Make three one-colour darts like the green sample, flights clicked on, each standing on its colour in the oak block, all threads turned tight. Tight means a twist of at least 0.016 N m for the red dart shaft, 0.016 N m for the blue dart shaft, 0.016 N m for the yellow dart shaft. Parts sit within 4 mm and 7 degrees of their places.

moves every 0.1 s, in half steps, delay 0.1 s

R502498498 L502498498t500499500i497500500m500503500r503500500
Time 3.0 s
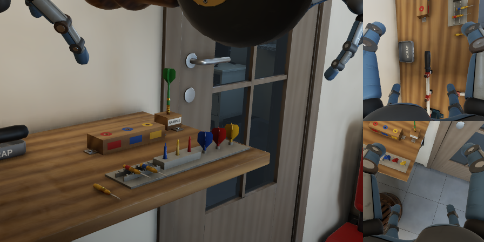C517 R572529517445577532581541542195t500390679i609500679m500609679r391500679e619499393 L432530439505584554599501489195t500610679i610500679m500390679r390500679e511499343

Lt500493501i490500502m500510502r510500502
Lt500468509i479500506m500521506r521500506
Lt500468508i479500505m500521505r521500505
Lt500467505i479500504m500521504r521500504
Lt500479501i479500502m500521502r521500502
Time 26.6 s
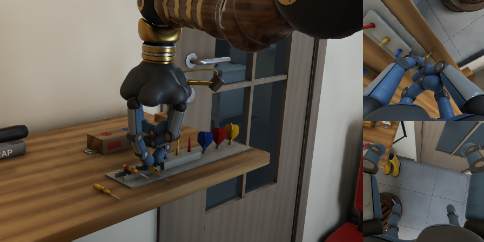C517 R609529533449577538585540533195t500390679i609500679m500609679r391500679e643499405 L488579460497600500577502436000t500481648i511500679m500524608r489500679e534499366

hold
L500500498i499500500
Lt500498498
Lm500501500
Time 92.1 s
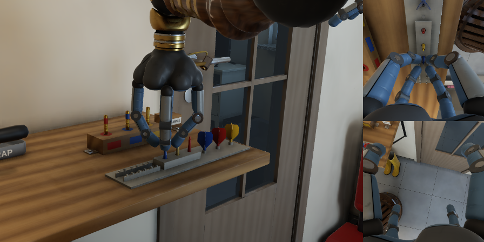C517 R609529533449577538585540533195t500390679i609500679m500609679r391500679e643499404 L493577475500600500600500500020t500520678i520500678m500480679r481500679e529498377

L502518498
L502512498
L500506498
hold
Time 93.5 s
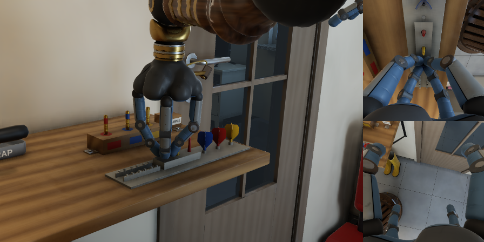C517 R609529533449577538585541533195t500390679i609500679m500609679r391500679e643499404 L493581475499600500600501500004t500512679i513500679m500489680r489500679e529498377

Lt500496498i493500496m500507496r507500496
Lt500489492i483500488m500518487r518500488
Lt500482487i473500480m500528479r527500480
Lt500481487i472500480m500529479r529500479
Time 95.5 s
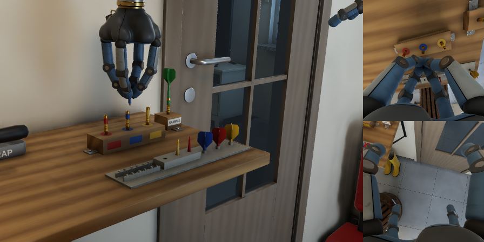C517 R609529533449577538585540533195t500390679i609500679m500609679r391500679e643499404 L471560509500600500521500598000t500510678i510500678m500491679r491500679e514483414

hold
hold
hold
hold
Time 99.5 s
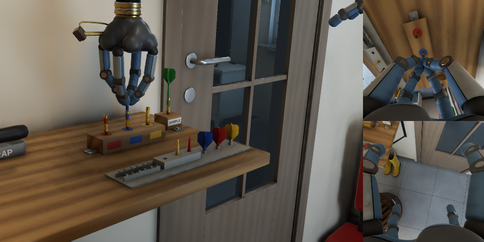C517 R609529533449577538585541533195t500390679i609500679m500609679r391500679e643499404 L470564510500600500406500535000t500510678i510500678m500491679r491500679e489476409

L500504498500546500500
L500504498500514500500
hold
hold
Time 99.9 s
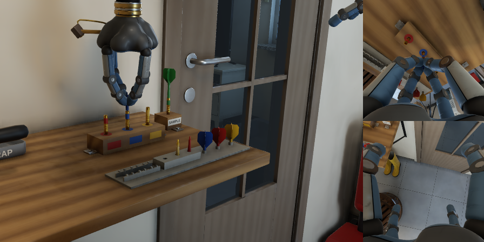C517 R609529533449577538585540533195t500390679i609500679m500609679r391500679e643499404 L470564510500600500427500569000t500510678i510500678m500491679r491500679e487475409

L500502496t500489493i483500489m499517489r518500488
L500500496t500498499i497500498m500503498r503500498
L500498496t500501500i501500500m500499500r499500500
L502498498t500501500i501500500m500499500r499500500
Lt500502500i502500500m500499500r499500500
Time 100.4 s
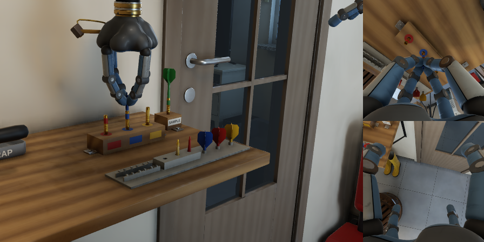C517 R609529533449577538585540533195t500390679i609500679m500609679r391500679e643499404 L470564510500600500427500569003t500511678i512500679m500489679r489500679e487475408

L502498498500494500500t500502499i502500499m500498499r498500499
L502498498500458500500t500505499i505500499m500494499r494500499
L502498498500418500500t500504500i504500500r493500499
L502498498500402500500i503500501r495500501
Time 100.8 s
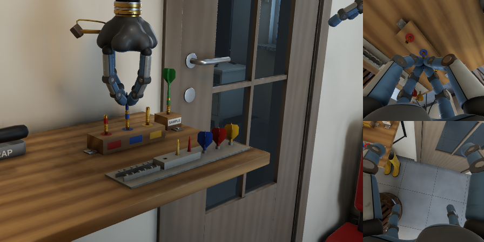C517 R609529533449577538585540533195t500390679i609500679m500609679r391500679e643499404 L470564510500600500414500551010t500516677i515500678m500486678r486500678e489476409

L502498496500400500500t500501501m500498501r498500501
L502498496500398502500
L500498498500398502500
L502500498500400500500e512500510
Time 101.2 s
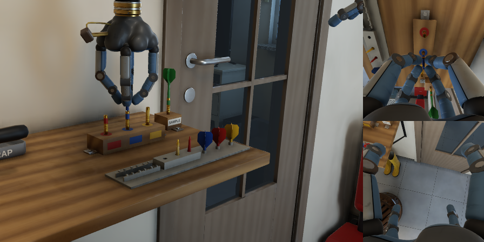C517 R609529533449577538585540533195t500390679i609500679m500609679r391500679e643499404 L470564510500600500401500485015t500517679i517500679m500482679r482500679e493478409

L502500498500400500500
L500498498500398500500
L500498498500398500500
L502498498500398500500
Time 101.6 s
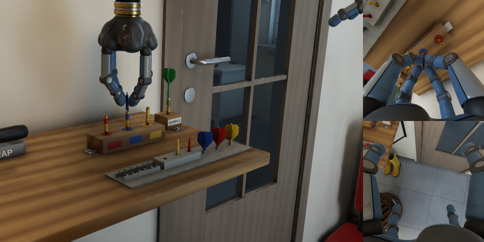C517 R609529533449577538585540533195t500390679i609500679m500609679r391500679e643499404 L470564510500600500439500420016t500517679i517500679m500482679r482500679e497479410

L502498498500400500500
L500498498500400500500
L502498498500398500500
L502498498500398500500
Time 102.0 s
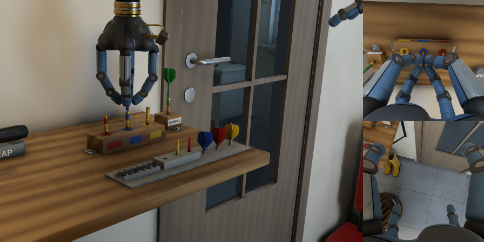C517 R609529533449577538585540533195t500390679i609500679m500609679r391500679e643499404 L470564510500600500512500401015t500517679i517500679m500482679r482500679e501480411

L500498496498400502500
L500500496498400500500
L502500498500398500500
L502498498500398502500
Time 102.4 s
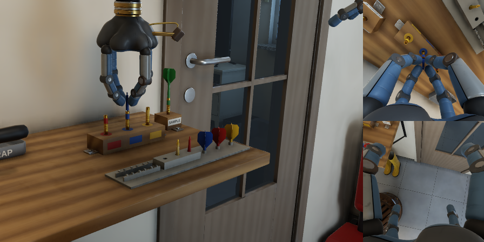C517 R609529533449577538585540533195t500390679i609500679m500609679r391500679e643499404 L470564510500600499578499438015t500517679i517500679m500482679r482500679e505481412

L502498498500400502500e508498508
L500498498500400500500
L498498498502398500500
L500496498500398500500
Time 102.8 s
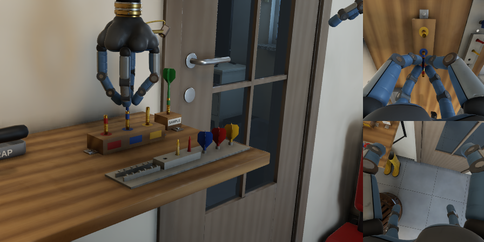C517 R609529533449577538585540533195t500390679i609500679m500609679r391500679e643499404 L470564510501600500598499520015t500517679i517500679m500482679r482500679e508481414

L502498496500400500500
L502498498500402502500
L502498498500408502500
L500498498500440500500
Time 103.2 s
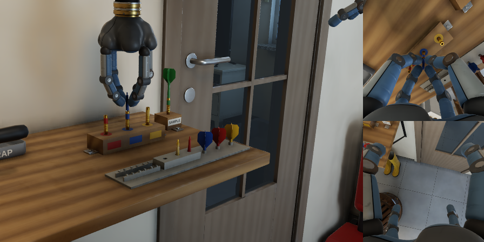C517 R609529533449577538585540533195t500390679i609500679m500609679r391500679e643499404 L470564510501600500564500577015t500517679i517500679m500482679r482500679e511482415

L500498496500478500500
L500498498
hold
Lt500498500i498500500m500502500r502500500
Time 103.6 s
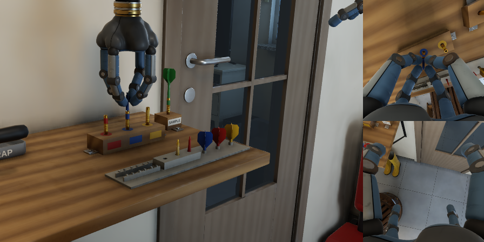C517 R609529533449577538585540533195t500390679i609500679m500609679r391500679e643499404 L470564510500600500541500591015t500517679i517500679m500482679r482500679e512482415

Lt500495500i495500500m500505500r505500500
Lm500505500
Lt500495500i495500500m500506500r505500500
Lt500495500i495500500m500506500r505500500
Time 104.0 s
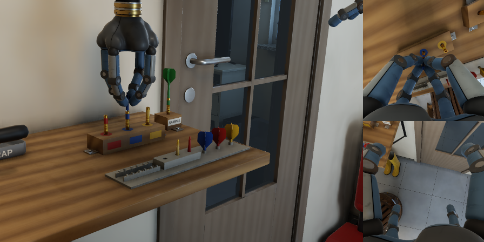C517 R609529533449577538585540533195t500390679i609500679m500609679r391500679e643499404 L470564510500600500542500591008t500513679i514500679m500486679r486500679e512481415

Lt500495500i494500500m500506499r506500500
Lt500500499i496500499m500502498r507500499
Lt500493495i489500493m500512492r511500493
Lt500485490i479500485m500523485r521500485
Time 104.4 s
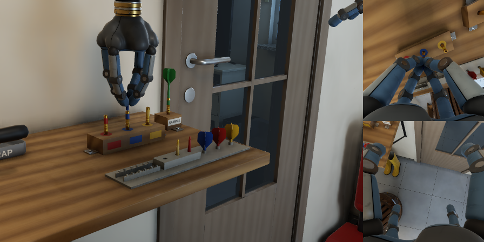C517 R609529533449577538585540533195t500390679i609500679m500609679r391500679e643499404 L470564510500600500542500591004t500511679i511500680m500488680r489500681e512481415

Lt500482489i474500481m500527483r525500481
Lt500486492i479500486m500521487r520500486
L500502496
L500504496500504500500
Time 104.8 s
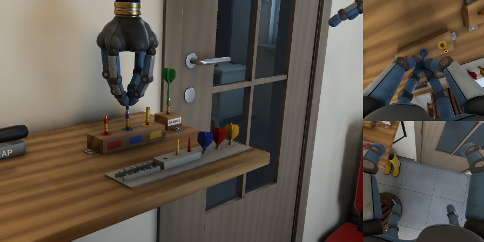C517 R609529533449577538585540533195t500390679i609500679m500609679r391500679e643499404 L470564510500600500542500591000t500510678i510501679m500490679r490500679e512481415

L500504496500538500500t500485491i477499485m500523486r522501486
L502504498500576500500t500482489i474499482m500527482r526501482
L500504498500594500500t500481487i471499479m499529480r528501480
L500504496500600500500
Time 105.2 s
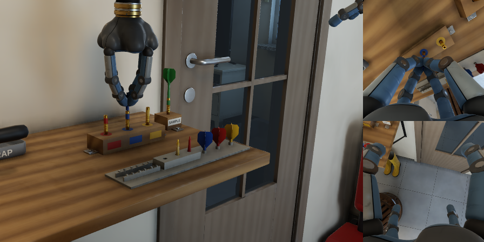C517 R609529533449577538585541533195t500390679i609500679m500609679r391500679e643499404 L470565510500600500566500575000t500510678i510500679m500490679r490500679e511481415

L500504496500600500500i472499480
L500504496500600498500e476494498
L500504496500600498500
L500504496500600500500
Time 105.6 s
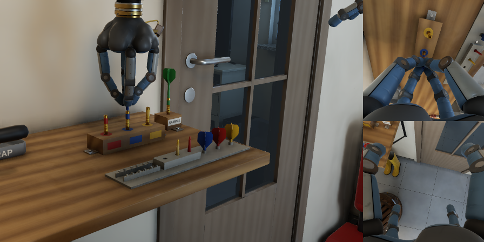C517 R609529533449577538585541533195t500390679i609500679m500609679r391500679e643499404 L470565510500600500599500510000t500509678i510500679m500490679r490500678e508481414

L500504496500600500500
L500504496500600500500
L500504496500600498500
L500504496500600500500
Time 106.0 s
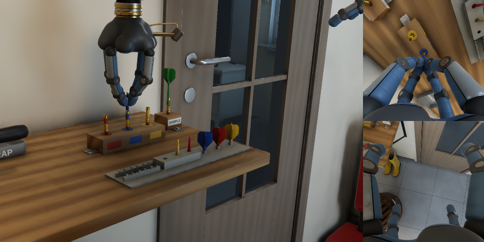C517 R609529533449577538585541533195t500390679i609500679m500609679r391500679e643499404 L470565510500600500574500432000t500509678i510500679m500490679r490500678e504481412

L500504496500598500500
L500504496500598500500
L500504496498600500500
L500504496498600500500e474488502
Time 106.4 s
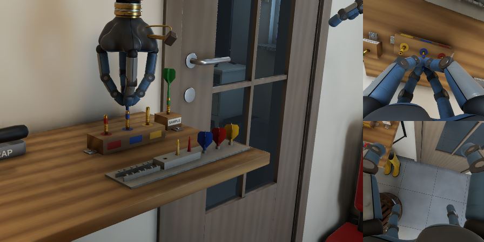C517 R609529533449577538585541533195t500390679i609500679m500609679r391500679e643499404 L470565510500600500517500402000t500509678i510500679m500490679r490500678e502480411

L500504496500600500500
L500504496500600500500
L500504496500600500500
L500504496500600500500
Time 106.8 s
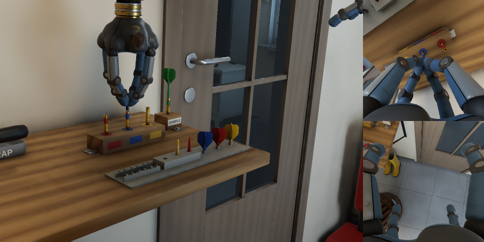C517 R609529533449577538585541533195t500390679i609500679m500609679r391500679e643500404 L470565510499600500445500417000t500509678i510500679m500490679r490500678e497479410

L500504496500600500500
L502504496500600500500
L500502496500598500500
L500502496500598500500
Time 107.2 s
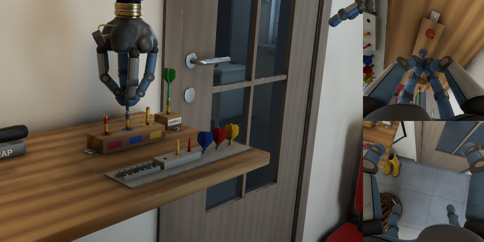C517 R609529533449577538585541533195t500390679i609500679m500609679r391500679e643500404 L470565510500600500403500477000t500509678i510500679m500490679r490500678e493478409

L500504496500600500500
L500502496500602500500
L500502496500602500500e472480506
L502504498500574500500
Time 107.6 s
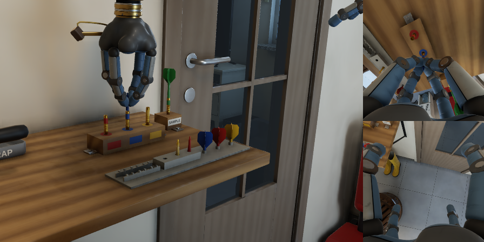C517 R609529533449577538585540533195t500390679i609500679m500609679r391500679e643500404 L470565510500600500413500550000t500509678i510500679m500490679r490500678e489476409

hold
L500502496500506498500
hold
hold
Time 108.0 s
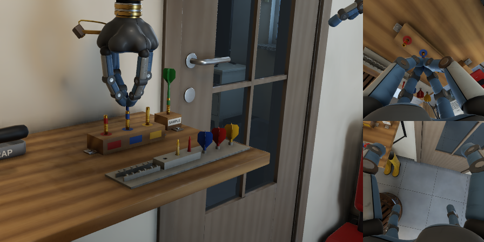C517 R609529533449577538585540533195t500390679i609500679m500609679r391500679e643499404 L470565510500600500434500575000t500509678i510500679m500490679r490500678e486474409

Lt500483490i474499482m500526483r525502483
L502500496t500492496i488499493m500512493r512501493
L502498496t500501500i501500500m499500500r499500500
Lm500499500
Lt500501499i501500499m500499499r499500499
L502498498500494502500t500502499i501500499m500498499r499500499
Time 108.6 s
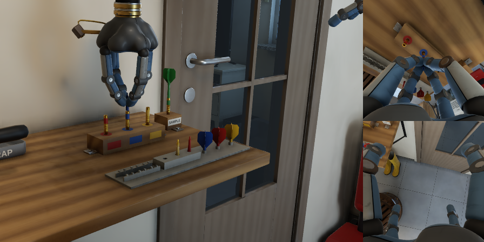C517 R609529533449577538585540533195t500390679i609500679m500609679r391500679e643499404 L470565510500600500434500575003t500512679i512500679m500489679r488500679e486474408

L502498498500458502500t500503499i503500499m500496499r497500499
L502498498500418500500t500506500i506500500m500494500r494500500
L500498498502402500500t500504501i505500501r495500501
L500498498500400500500i503500501m500497501r497500501
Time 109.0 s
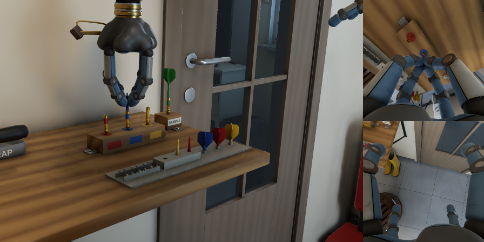C517 R609529533449577538585540533195t500390679i609500679m500609679r391500679e643499404 L470565510500600500414500550010t500515678i515500678m500485678r486500678e488475409

L502498498500400500500
L502498498500400502500
L502498496500400502500
L502498498500400500500m500501500
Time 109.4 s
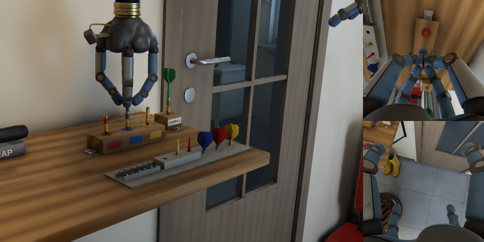C517 R609529533449577538585540533195t500390679i609500679m500609679r391500679e643499404 L470565510500600500403500476016t500517679i517500679m500482679r483500679e493478409

L502498500500400500500
L500498498500400500500
L502500496500400500500
L502498498500398500500
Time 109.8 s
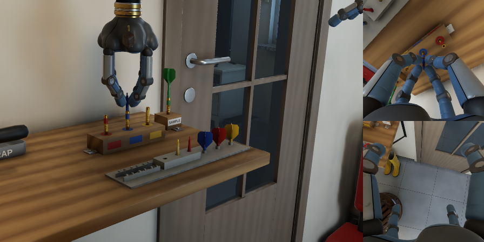C517 R609529533449577538585540533195t500390679i609500679m500609679r391500679e643499404 L470565510500600500446500416015t500518679i517500679m500483679r483500679e498479410

L500498498500398500500
L500498498500400500500
L502498498500400500500e508498512
L500498498498400500500
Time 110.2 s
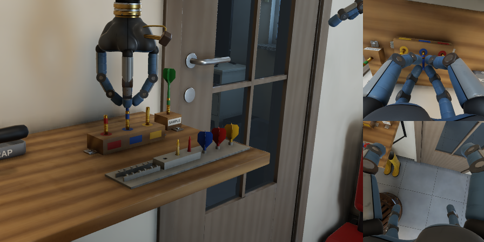C517 R609529533449577538585540533195t500390679i609500679m500609679r391500679e643499404 L470565510500600500521500402015t500518679i517500679m500483679r483500679e502480411

L500498498500400500500
L502498498500400502500
L502500496500400502500
L500498498500400500500
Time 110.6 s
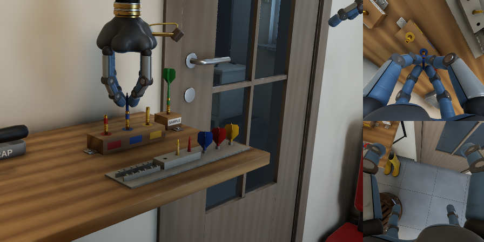C517 R609529533449577538585540533195t500390679i609500679m500609679r391500679e643499404 L470565510500600500588500452015t500518679i517500679m500483679r483500679e506481413

L500498498500400500500
L500498498500400500500
L502498496500400500500
L502498498500400502500
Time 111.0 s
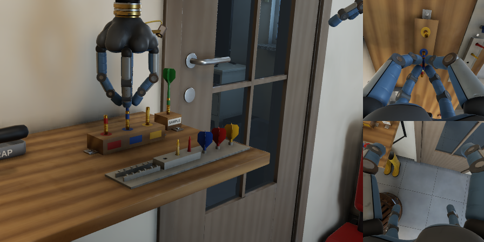C517 R609529533449577538585540533195t500390679i609500679m500609679r391500679e643499404 L470565510501600500598499518015t500518679i517500679m500483679r483500679e508481414

L502498498500400502500
L500498498500398500500e506498508
L500498498500400500500
L500498498500430502500
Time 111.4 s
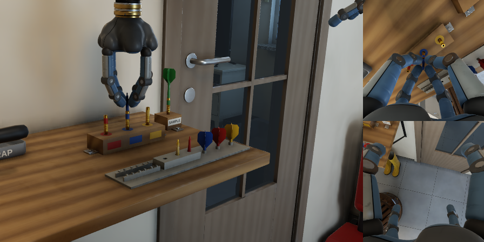C517 R609529533449577538585540533195t500390679i609500679m500609679r391500679e643499404 L470565510501600500558500581015t500518679i517500679m500483679r483500679e511481415

L502498498500472502500
hold
hold
hold
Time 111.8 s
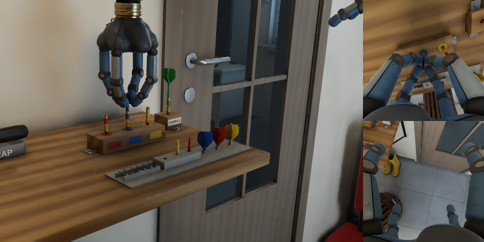C517 R609529533449577538585540533195t500390679i609500679m500609679r391500679e643500404 L470565510500600500530500595015t500518679i517500679m500483679r483500679e513482415

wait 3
L502496496t500496500i496500500m500505500r504500500
Lt500495500i495500500m500506500r505500500
Lt500495500i494500500m500506500r505500500
Lt500495500i494500500m500507500r506500500
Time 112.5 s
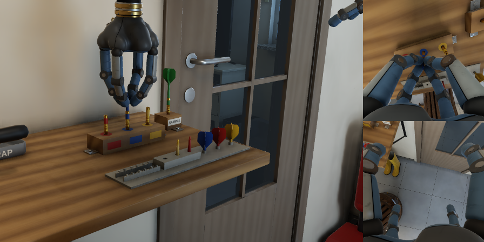C517 R609529533449577538585540533195t500390679i609500679m500609679r391500679e643500404 L470565510500600500530500595006t500513679i514500679m500487680r486500679e513482415

Lt500495499i494500499m500507499r506500499
Lt500498499i493500499m500503498r507500499
L500500498t500494496i490500494m500511493r509500494
Lt500487492i481499487m500520487r518500488
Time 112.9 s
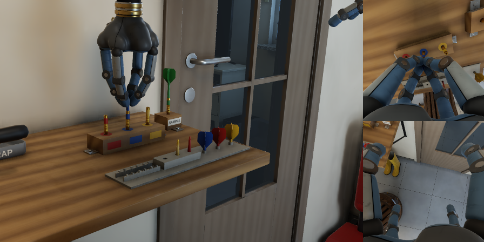C517 R609529533449577538585541533195t500390679i609500679m500609679r391500679e643500404 L470564510500600500530500595003t500512680i511501681m500489680r489500680e513482415

L500500498t500485491i478499484m500524485r521500485
L500502498i479499486m500523486
L500504498500512500500r520500487
L502504498500550500500t500484490i477499484m500524484r522500485
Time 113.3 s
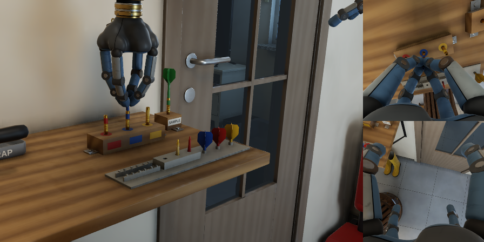C517 R609529533449577538585540533195t500390679i609500679m500609679r391500679e643500404 L470565510500600500532500595000t500510679i510501679m500491679r490500679e513482415

L502504496500586498500t500482489i474499482m500527481r525500483
L500504496500600498500t500480487i471499479m500530478r528500480
L500504496500602500500m500530479
L500504496500602500500
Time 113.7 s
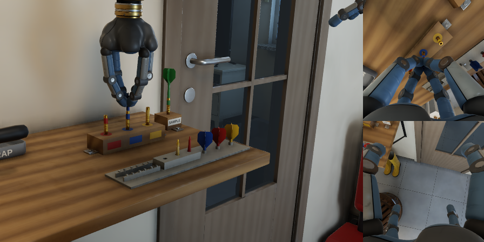C517 R609529533449577538585541533195t500390679i609500679m500609679r391500679e643500404 L470565510500600500586501550000t500510678i510501679m500491679r490500679e510481414

L500504496500602498500
L500504496500602498500
L500504496500602498500
L500504496500602500500
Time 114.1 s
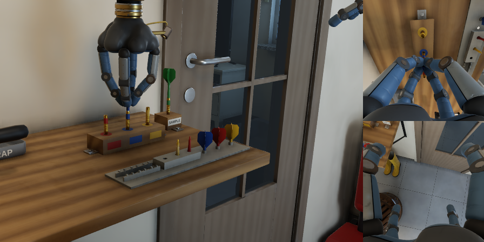C517 R609529533449577538585541533195t500390679i609500679m500609679r391500679e643500404 L470565510500600500599500485000t500510678i510501679m500491679r490500679e508481413

L500504496500602500500e476492498
L500504496500602500500
L500504496500602498500
L502504496500602498500
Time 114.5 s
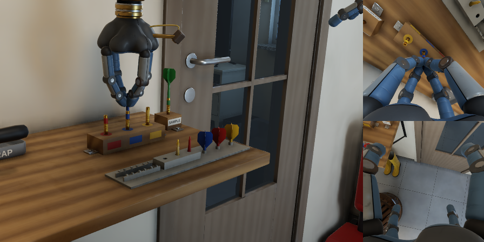C517 R609529533449577538585541533195t500390679i609500679m500609679r391500679e643499404 L470565510499600500561500421000t500510678i510501679m500491679r490500679e504481412

L500504496500602500500
L502504496500602500500
L502504496498602500500
L502504496498602500500
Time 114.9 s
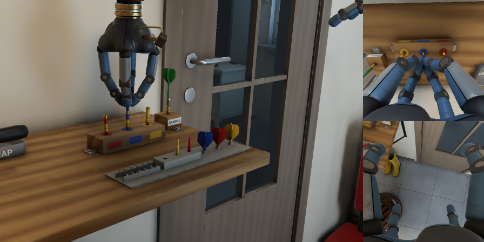C517 R609529533449577538585541533195t500390679i609500679m500609679r391500679e643499404 L470565510500600500488500401000t500510678i510501679m500491679r490500679e500480411

L500504496500600500500
L500504496500602498500i471500480r527501481
L500504496500602498500
L500504496500602500500e474488500
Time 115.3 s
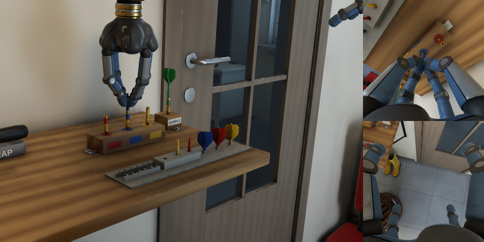C517 R609529533449577538585541533195t500390679i609500679m500609679r391500679e643499404 L470565510500600500417500444000t500510678i510501679m500491679r490500679e496478410

L500504496500602500500
L500504496500602500500
L500504496500602500500
L500504496500602500500
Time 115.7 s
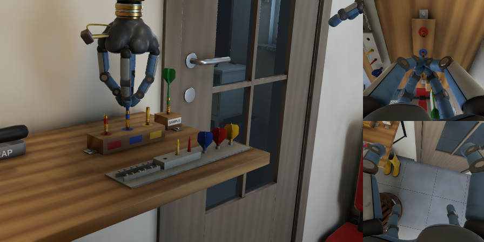C517 R609529533449577538585541533195t500390679i609500679m500609679r391500679e643499404 L470565510500600500400500508000t500510678i510501679m500491679r490500679e492477409

L500504496500602498500
L500504496500596498500
L500504496500562500500
L500504496500524500500
